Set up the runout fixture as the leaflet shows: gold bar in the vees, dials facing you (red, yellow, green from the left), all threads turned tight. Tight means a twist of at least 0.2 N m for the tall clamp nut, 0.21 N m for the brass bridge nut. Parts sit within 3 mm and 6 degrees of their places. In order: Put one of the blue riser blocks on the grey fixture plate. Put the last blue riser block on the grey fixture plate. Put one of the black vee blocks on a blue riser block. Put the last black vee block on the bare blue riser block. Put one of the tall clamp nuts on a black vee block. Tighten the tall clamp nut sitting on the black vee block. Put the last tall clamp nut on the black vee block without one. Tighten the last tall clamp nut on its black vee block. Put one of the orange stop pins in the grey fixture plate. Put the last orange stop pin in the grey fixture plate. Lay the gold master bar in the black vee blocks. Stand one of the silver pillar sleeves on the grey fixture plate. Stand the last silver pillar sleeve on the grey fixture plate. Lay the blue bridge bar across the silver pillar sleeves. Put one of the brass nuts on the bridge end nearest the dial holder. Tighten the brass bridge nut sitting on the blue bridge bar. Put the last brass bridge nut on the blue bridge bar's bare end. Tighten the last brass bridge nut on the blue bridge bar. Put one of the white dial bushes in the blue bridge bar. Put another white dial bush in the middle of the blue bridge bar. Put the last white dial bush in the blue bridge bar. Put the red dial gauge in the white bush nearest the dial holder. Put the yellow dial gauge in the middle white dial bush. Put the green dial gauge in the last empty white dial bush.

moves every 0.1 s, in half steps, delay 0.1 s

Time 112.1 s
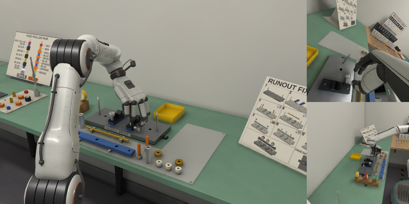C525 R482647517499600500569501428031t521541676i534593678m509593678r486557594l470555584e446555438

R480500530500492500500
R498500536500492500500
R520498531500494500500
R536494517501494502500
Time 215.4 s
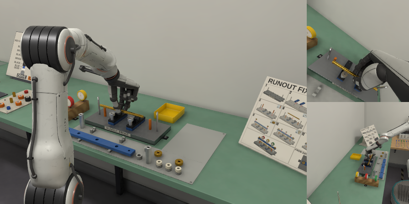C525 R467642537498600499550502587006t522554676i534581678m510581678r486559581l469559573e443541408

R522518521
R508514508
R503504501
hold
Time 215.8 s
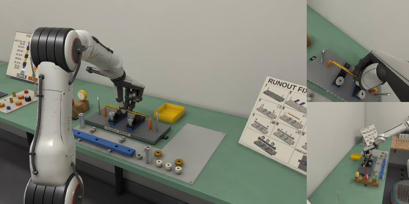C525 R471646541498600499550501586006t522554676i534581678m510581678r486560580l469559572e445544415

hold
R501498497
R501502497501502497500
R502504499
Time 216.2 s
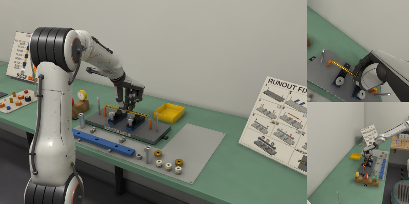C525 R471646541499600500551500586006t522554676i534581678m510581678r486560580l469559572e445543414

R499506498
R499506498
R499506498
R499504498
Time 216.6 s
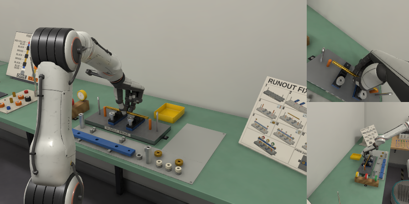C525 R471648542500600500551500586006t522554676i534581678m510581678r486560580l469559572e445544415

R501506497
R501506497
R501506497
R501506497
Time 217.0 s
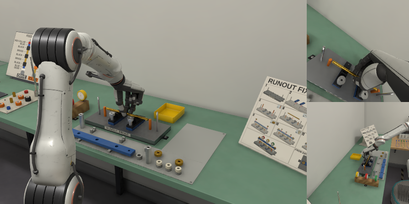C525 R471650542500600500551500586006t522554676i534581678m510581678r486560580l469559572e445544416

R501506497
R499504498
hold
hold
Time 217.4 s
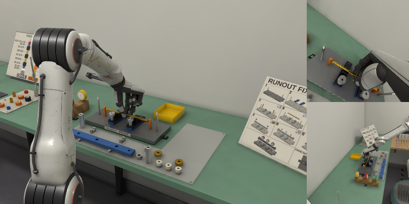C525 R471651542500600500551500586006t522554676i534580678m510581678r486560580l469559572e445544417

R501496497
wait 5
R501498497t502515495i499493497m499492496
Rt500501500i500499500m500499500
Rt500499500i500501500m500501500
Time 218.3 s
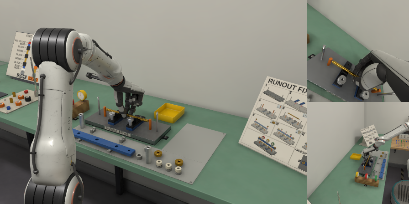C525 R471651542500600500551500586006t522553676i534581678m510581678r486560580l469559572e445544417

Rt500499500i500502500m500502500
Rt500499499m500502499
Rt500498500i500503500m500502500
Rt500495500i499504500m500504500r500500504l500500503
Rm499504500r500498505l500498504
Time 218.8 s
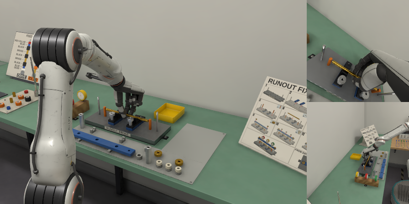C525 R471651542500600500551500586011t522551676i534583678m510584678r486560580l469559572e445544417

Ri500502500r500496506l501497508
Rr500498507l501499505
R497484497t500495500i500505500m500504500r500500506l500500504
R494460496r500501505l500500502
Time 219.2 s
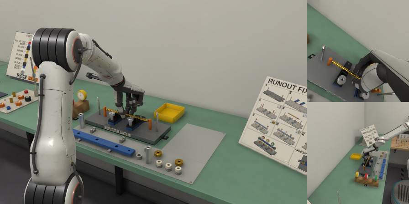C525 R471651542500600500551500586020t522546676i534587678m509588678r486556588l469556580e445544417

R470446495r500500503l500500502
R432454494r500500502l501500502
R403474491
R393488489r500500501l501499501
